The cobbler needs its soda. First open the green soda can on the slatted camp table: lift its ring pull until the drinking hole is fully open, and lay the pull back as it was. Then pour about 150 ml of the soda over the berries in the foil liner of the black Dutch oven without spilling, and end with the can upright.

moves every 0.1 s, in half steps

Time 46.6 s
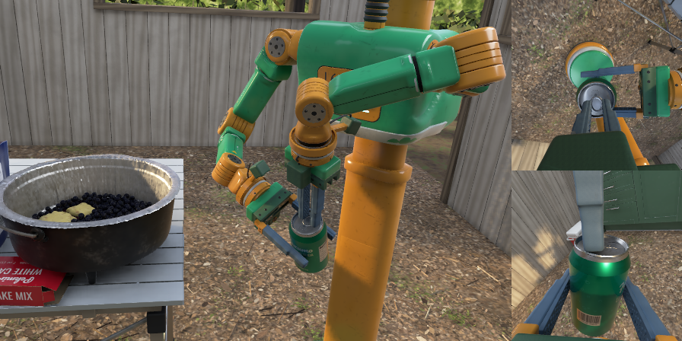C521 R539607425572538442430544443065e499577510 L534592424510594534430482570015e574518398

L503502503500500500485
hold
hold
hold
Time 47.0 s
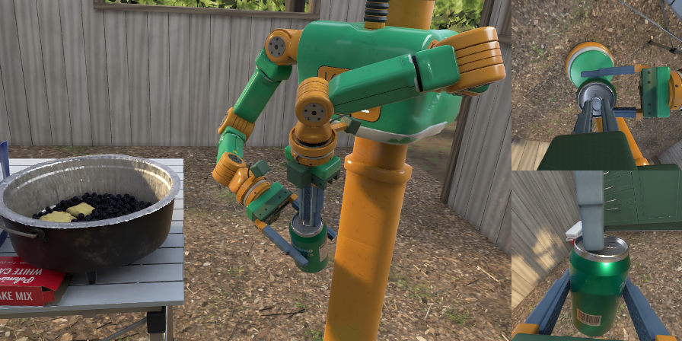C521 R539607425571538441430544444065e499577511 L534592424510594534430483569012e574518398

hold
hold
L502500501
L500496500
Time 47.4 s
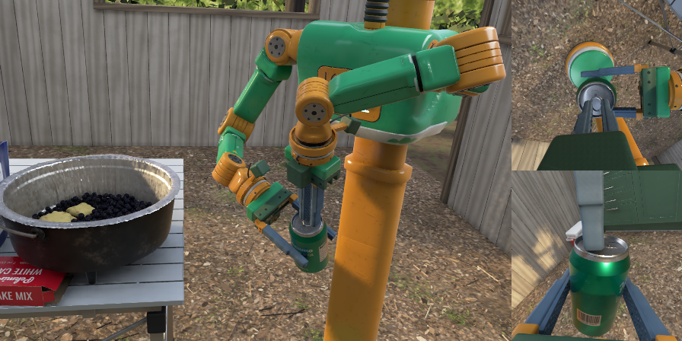C521 R539607425571538441430544444065e499577511 L534592424510594534430483569012e574518398

L501496498503502497500
L501494498509502493500
L501496498510502491500
L500496500510504491500
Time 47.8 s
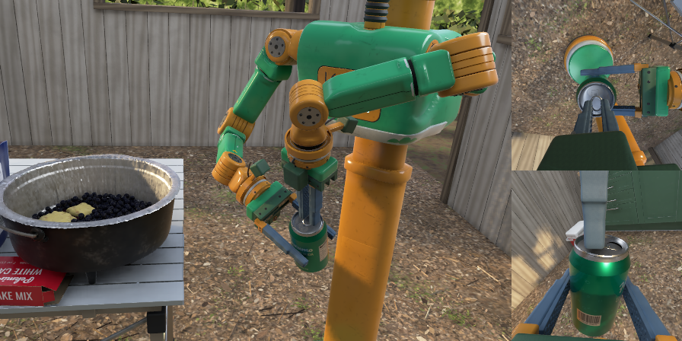C521 R539607425571538441430544444065e499577511 L533591423515591538430483569012e572520399

hold
hold
hold
hold
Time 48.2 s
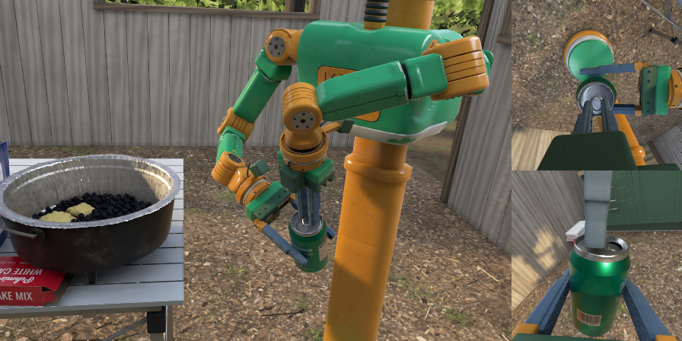C521 R539607425571538441430544444065e499577511 L533591423518590540430483569012e571521399

hold
hold
hold
hold
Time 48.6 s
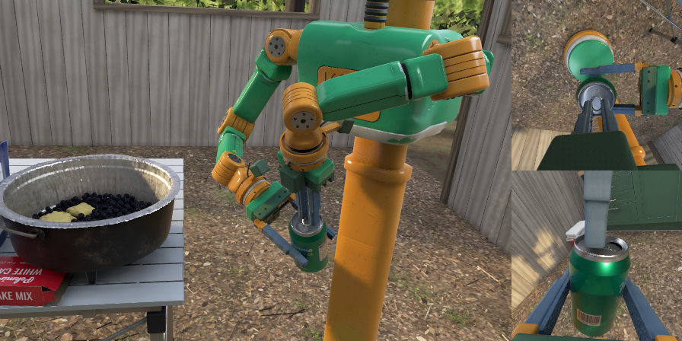C521 R539607425572538441430544444065e499577511 L533591423518590540430483569012e571521399

hold
hold
hold
hold
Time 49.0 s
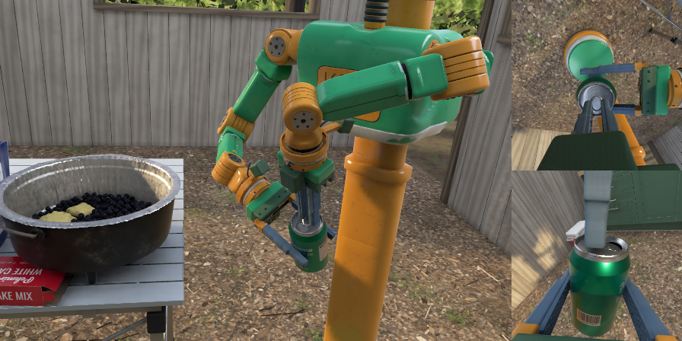C521 R539607425572538441430544444065e499577511 L533591423518590540430483569012e571521399

hold
hold
hold
hold
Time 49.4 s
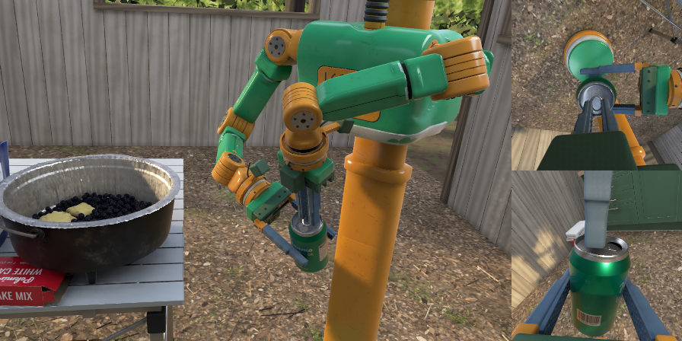C521 R539607425572538441430544444065e499577511 L533591423518590540430483569012e571521399

hold
hold
hold
L501496498503502497500
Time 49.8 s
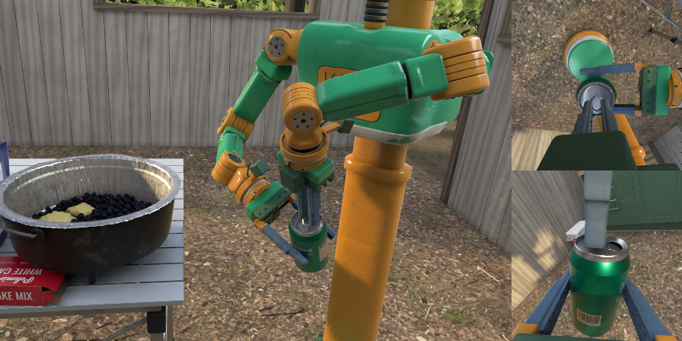C521 R539607425572538441430544444065e499577511 L533591423518590540430483569012e571521399

L499496497507502494500
hold
hold
L502498501500500500500
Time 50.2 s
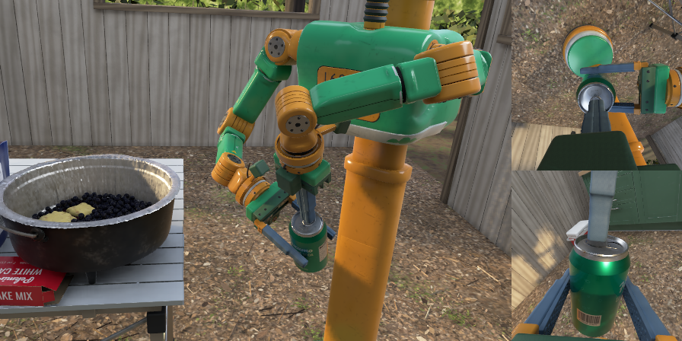C521 R539607425572538442431544443065e499577511 L533591422520588543430482569000e569523400

L503500503
hold
hold
L502500501496498505515
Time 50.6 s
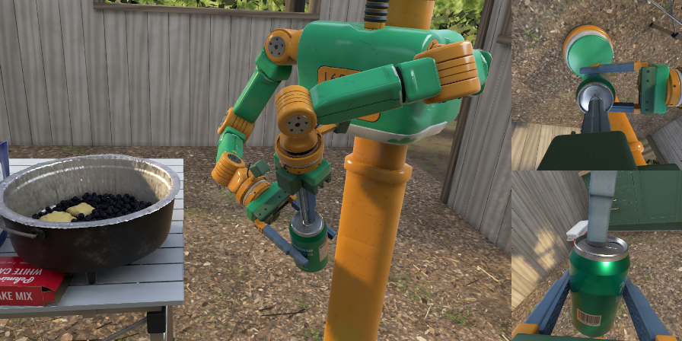C521 R539607425572538442431544443065e499577510 L533591423521588543430483569000e569523400

L504500500492498510500
L506498500489498513500
L504498501489498511500
L503500503493498506500
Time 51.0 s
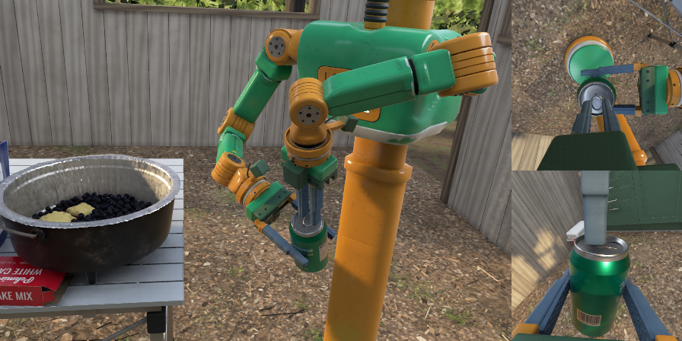C521 R539607425572538442431544443065e499577510 L533590423513592537430482570015e573520398

L503502503
L503506503
L502508505
L504508506
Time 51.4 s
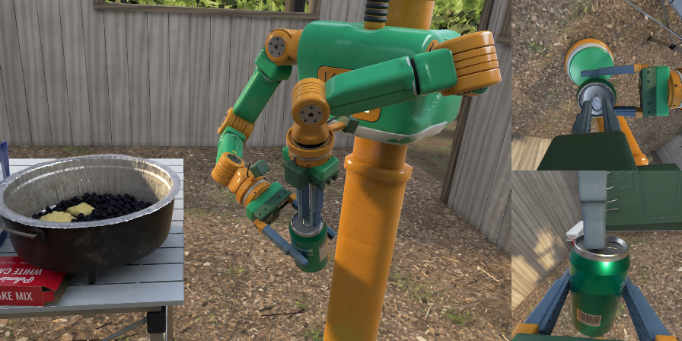C521 R539607425572538442431544443065e499577510 L533591423513592536430482569015e573520398

L504506506
L505504504
hold
hold
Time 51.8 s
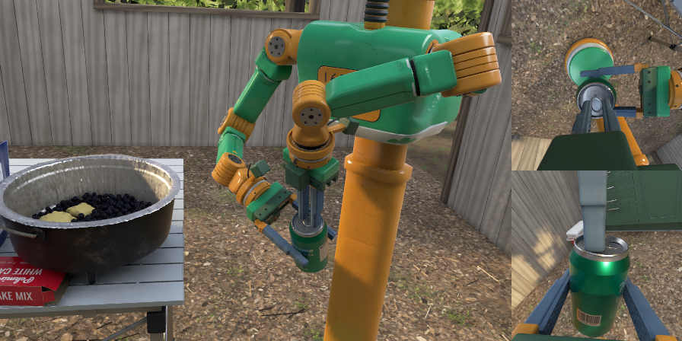C521 R539607425572538442430544443065e499577511 L534592424512592536430482569015e574520398

L503506503
L504508506
L504508506
hold
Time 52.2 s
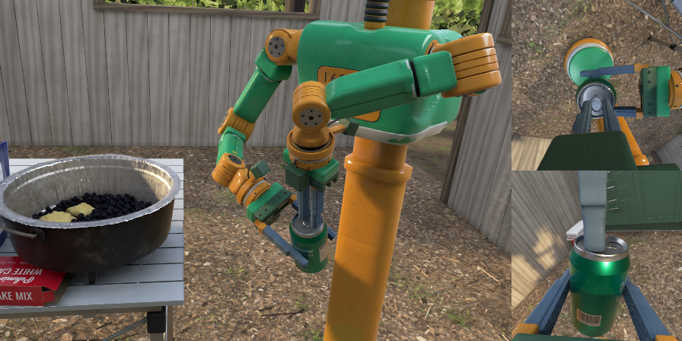C521 R539608425572538442430544443065e499577511 L534592424512592536430482569015e574520398

hold
L503506503500500500485
L503504503
L503504503
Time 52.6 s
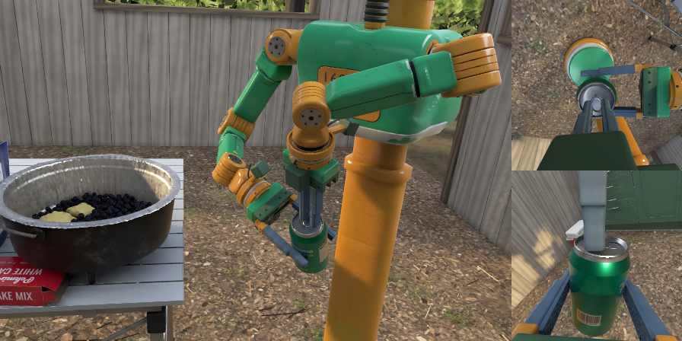C521 R539608425571538442430544443065e499577511 L534592424512592536430482569012e574520398

hold
hold
hold
hold
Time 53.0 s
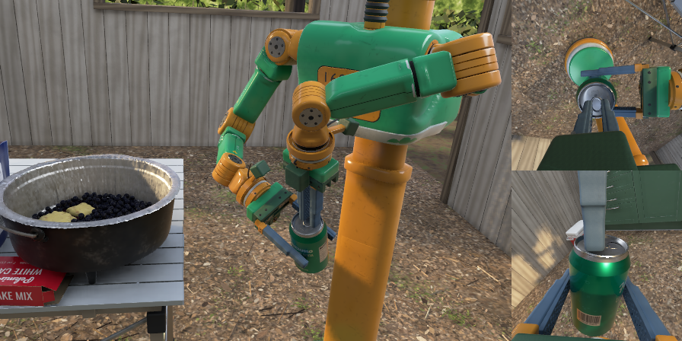C521 R539608425572538442430544443065e499577511 L534592424513592536430483569012e574520398

L501500503
L502498501
L500496500
L501496498
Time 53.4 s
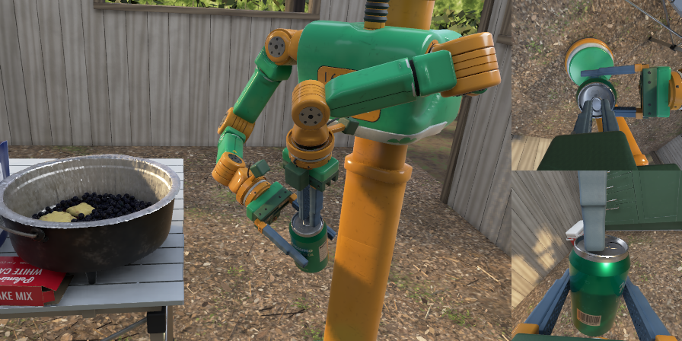C521 R539607425571538441430544443065e499577511 L534592423513592536430483569012e573520398

L501494498
L501494498
hold
hold
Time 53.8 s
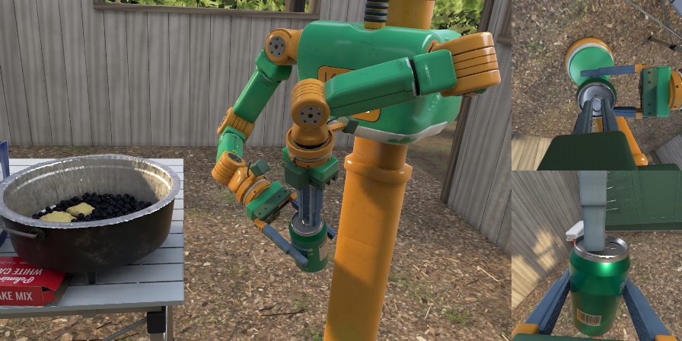C521 R539607425571538441430544444065e499577510 L533591423513592536430483569012e573520398

L499494497
hold
hold
hold
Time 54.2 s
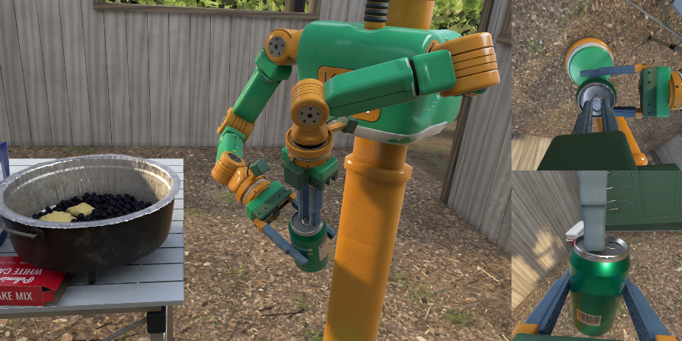C521 R539607424571538441430544444065e499577510 L533591423513592536430483569012e573520398

L499494497
hold
hold
L499494497
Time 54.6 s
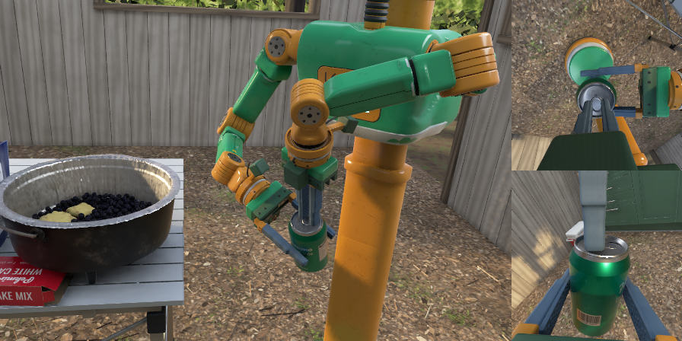C521 R539606424571538441430544444065e499577510 L533591423513592537430483569012e573520398

L498492495
hold
hold
L499494497
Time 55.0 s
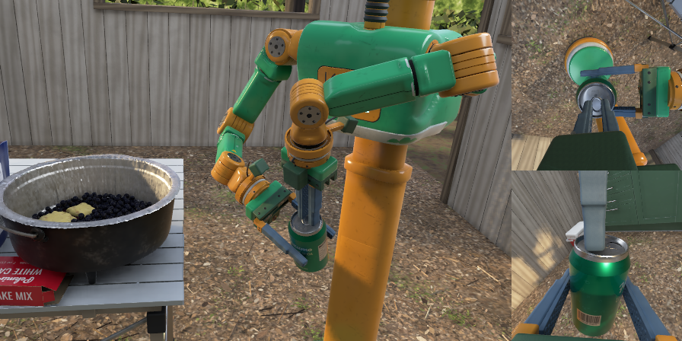C521 R538606424571538441430544444065e499577510 L533591423513592537430482569012e573520398

hold
hold
R504504506499498502500 L501494498
R502506505496498505500
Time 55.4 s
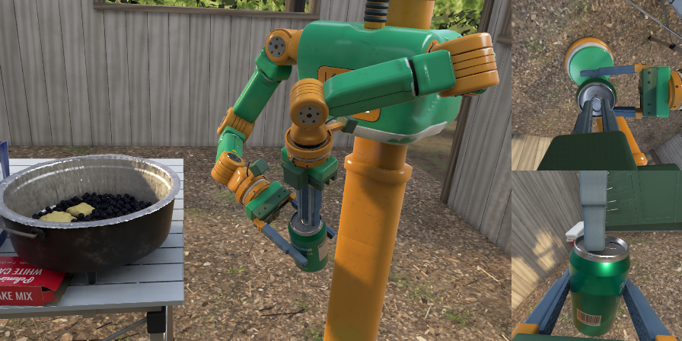C521 R538606424571538441430544444065e499577510 L533591423513592537430482569012e573520398

R501506503493496506500 L501494498
R501506503493496506500 L501494498
R501506503493496508500
R499506502493496508500
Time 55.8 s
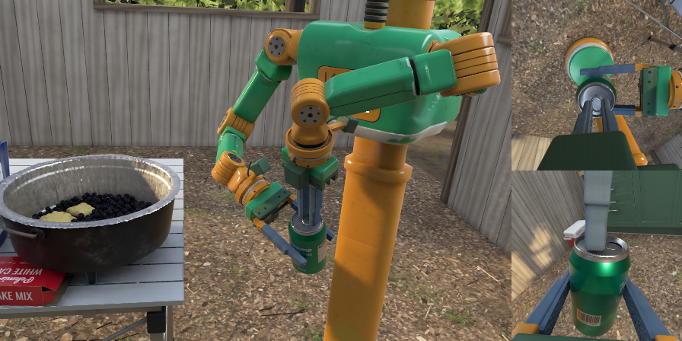C521 R538607424570538440429539441065e499577510 L533591423513592536430483569012e573520398

hold
hold
hold
R502504505497498503500
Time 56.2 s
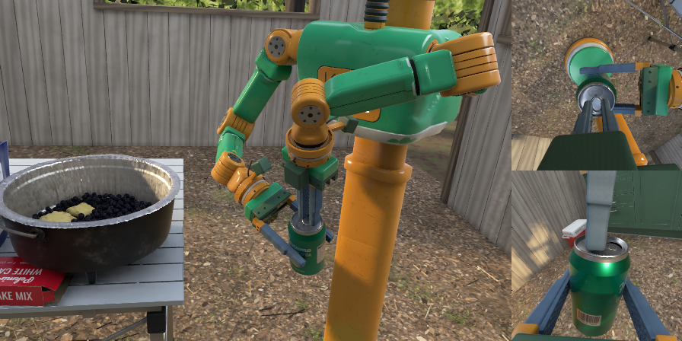C521 R538607423570539440428535440065e499577510 L533591423513592536430482569012e573520398

R501506503493498506500
R501506503493496508500
R501506503493496506500
R501504503493496506500
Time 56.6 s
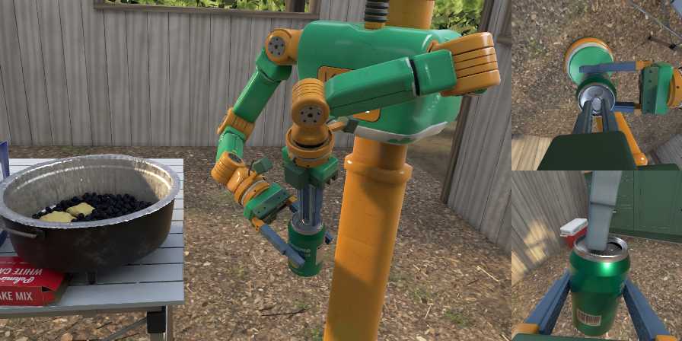C521 R537607423569539439428529437065e499577510 L533591423513592536430483569012e573520398

R501504503493496506500
R500504504496498505500
R502504505
hold
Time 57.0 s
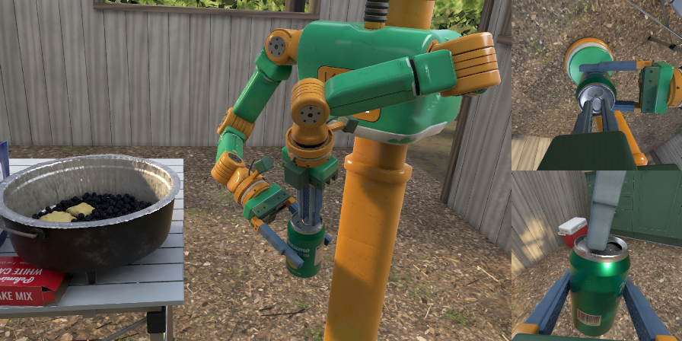C521 R536607423568539438427526437065e499577510 L533591423513592537430482569012e573520398

hold
R503504503496496505500
R501506503493496506500
R501506503493496508500
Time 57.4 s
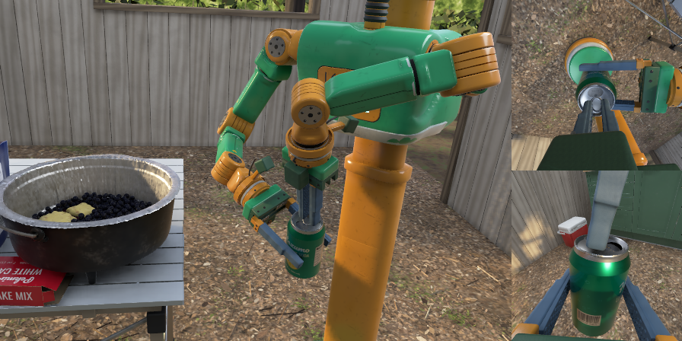C521 R536607422568539438427523435065e499577510 L533591423513592536430483569012e573520398

R501506503493496508500
R501504503493496508500
R501504503493496508500
hold
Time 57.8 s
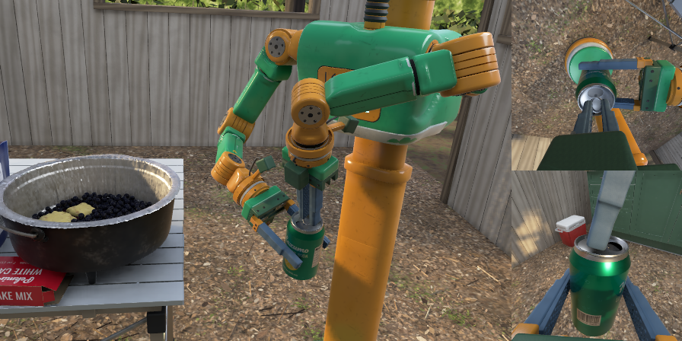C521 R536608422566540437427517434065e499577510 L533591423513592536430483569012e573520398

hold
hold
R503504503496498505500
R501504503493496506500
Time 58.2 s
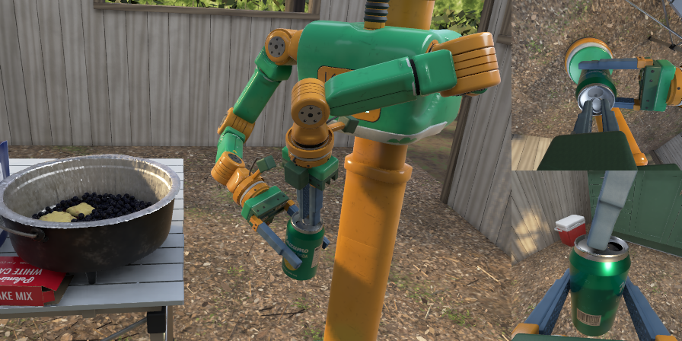C521 R535608422566540436427515433065e499577510 L533591423513592536430483569012e573520398

R501504503491496507500
R501504503490496509500
R501504503492496510500
R501504503493496508500
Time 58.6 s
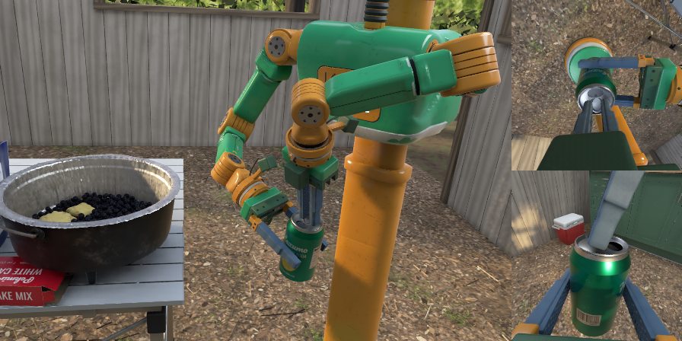C521 R535608421565540436427508432065e499577510 L533591423513592536430482569009e573520398

hold
hold
R502500501499500502500
hold
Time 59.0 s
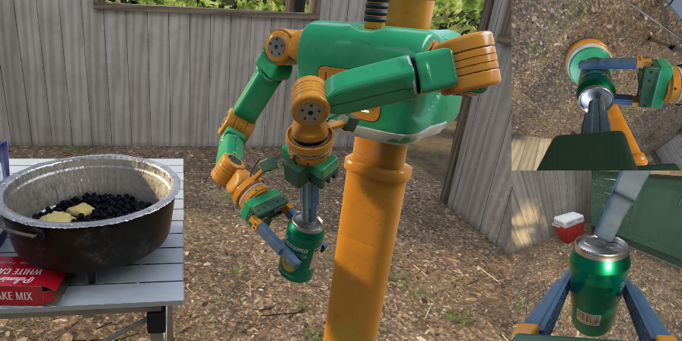C521 R535609421565540435428505431065e499577511 L533590423512592536430482569000e574519398

hold
R505496504507502494500 L500500500497500503515
R509494505513506488500 L498500499493498506500
R510494508517506483500 L500502500492498510500
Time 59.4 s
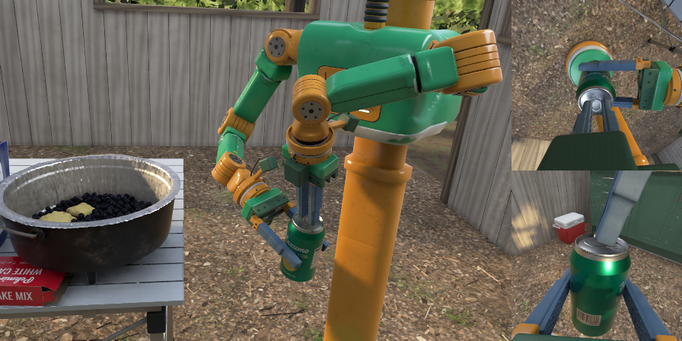C521 R535608422565540436427511432065e499577511 L533591422511593534430482569015e574519398

R511496511518506481500 L502502501492498510500
R511496511519506479500 L504500501490498509500
R512496509520504480500 L504498501490498509500
R510496508518504481500 L502496501493498508500
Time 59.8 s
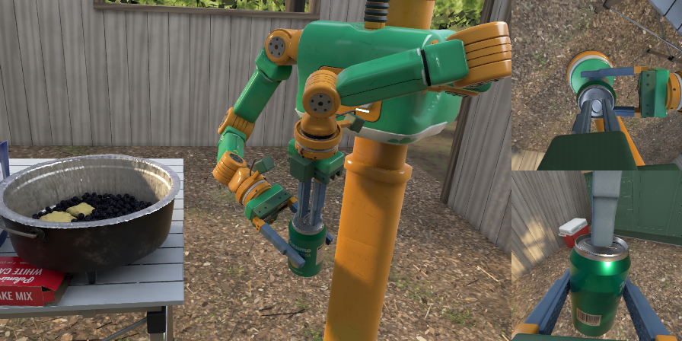C521 R537607423568539438427528437065e499577511 L533591422505596529430482570015e577516397

R510494508516504485500 L502496501493498508500
R508494507513504488500 L502496501493498506500
R506496507510502491500 L502498501496498505500
R503498503
